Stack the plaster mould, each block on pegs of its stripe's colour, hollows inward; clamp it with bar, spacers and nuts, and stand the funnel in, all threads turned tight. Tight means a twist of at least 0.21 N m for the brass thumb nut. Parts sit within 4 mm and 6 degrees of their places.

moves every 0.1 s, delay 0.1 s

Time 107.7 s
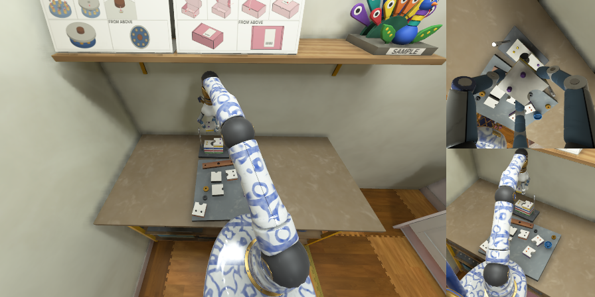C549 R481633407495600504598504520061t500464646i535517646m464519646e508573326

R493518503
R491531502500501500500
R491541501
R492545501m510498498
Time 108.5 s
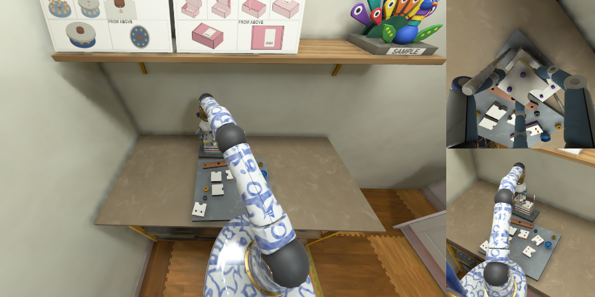C549 R475659408495600504598504518061t500464646i536517646m465519646e504582329

R500503500
Ri492499499
R500499500
R499499501500500501500
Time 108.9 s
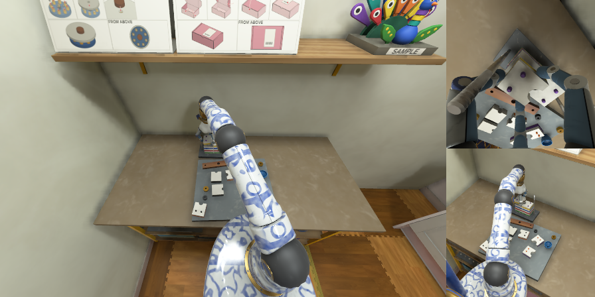C549 R475661408495600504598504518061t500464646i536517646m465519646e504583330

R498500503500502505500
R497501505500504508500
R498504505
R499509502500501502500
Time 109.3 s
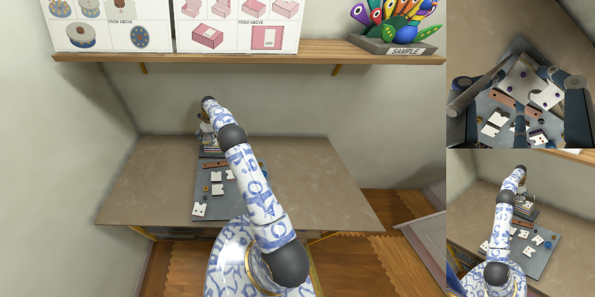C549 R473662409488599505598511515061t500464646i536517646m465519646e505583330

R501510501
R503509501
R503506501
R501502500
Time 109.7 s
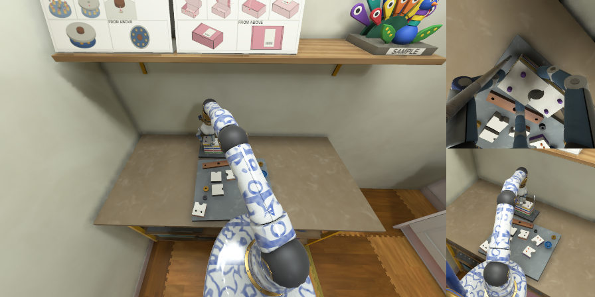C549 R474666410488599505598512515061t500464646i536517646m465519646e506585331

hold
hold
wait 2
R500502500
R500504500
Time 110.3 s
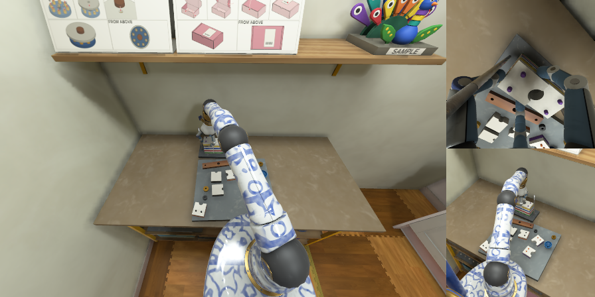C549 R474666410488599505598512515061t500464646i536517646m465519646e506585331

R500506500
R501506500
R500504500
R500501500500501500500
